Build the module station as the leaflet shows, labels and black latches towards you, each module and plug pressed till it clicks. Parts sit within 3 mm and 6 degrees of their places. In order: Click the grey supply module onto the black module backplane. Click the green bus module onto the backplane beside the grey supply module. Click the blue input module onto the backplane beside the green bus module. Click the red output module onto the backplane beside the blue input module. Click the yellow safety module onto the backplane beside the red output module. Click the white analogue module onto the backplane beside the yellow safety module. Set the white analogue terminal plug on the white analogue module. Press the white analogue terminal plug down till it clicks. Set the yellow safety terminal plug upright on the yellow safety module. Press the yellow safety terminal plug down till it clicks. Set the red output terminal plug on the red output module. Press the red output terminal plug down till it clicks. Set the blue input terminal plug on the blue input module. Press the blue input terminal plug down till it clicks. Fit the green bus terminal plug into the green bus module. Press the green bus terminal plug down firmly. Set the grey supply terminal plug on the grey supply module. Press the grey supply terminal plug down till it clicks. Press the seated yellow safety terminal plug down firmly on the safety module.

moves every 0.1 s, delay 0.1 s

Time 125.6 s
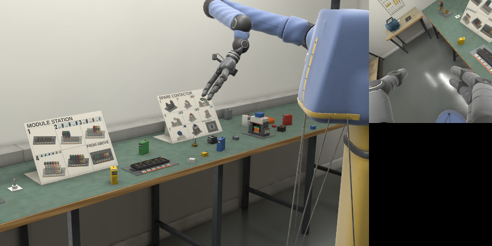C514 R529600783449574456483541589100t500436677i515558678m485558678e542512920

R496502538494515491500t500509500i500496500m500496500e519507542
R496501538494515492500t500509500i500491500m500491500e521505541
R496501538495515492500t500499500i500499500m500499500e522505540
R497502538495515492500t500501500e523507539
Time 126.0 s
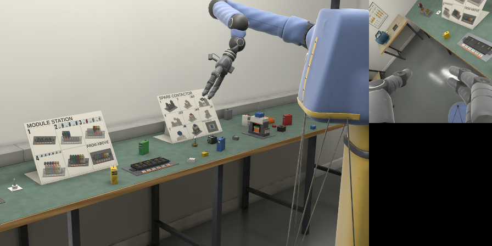C514 R527601800449577461509550586084t500445677i515551678m485551678e551513937

R497502539495516492500e525507541
R497502540495516492500i500501500m500501500
R497502540495516493500
R498502540496516493500
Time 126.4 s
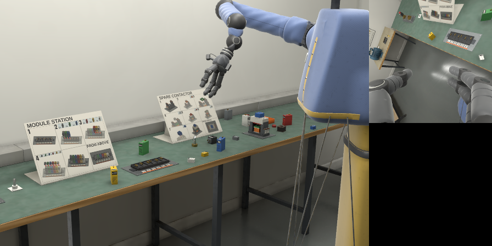C514 R525602819450579466535555576086t500445677i515553678m485553678e561516953

R498502541496516493500e530506535
R498502541495516494500e533506534
R500502541495516494500
R500502541496516494500
